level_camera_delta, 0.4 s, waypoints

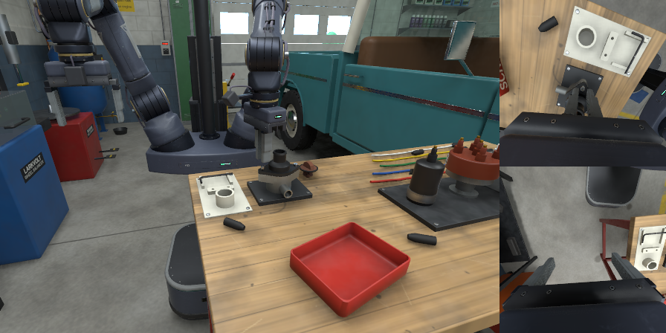R -360 150 599, 0 100 0, 96 0 27, 110. L 32 240 597, 0 100 0, -49 0 87, 15. Base. Camera 1187, 0 41 91, 100 0 0

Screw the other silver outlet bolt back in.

R500500500 L500522500500496500500 B500500500
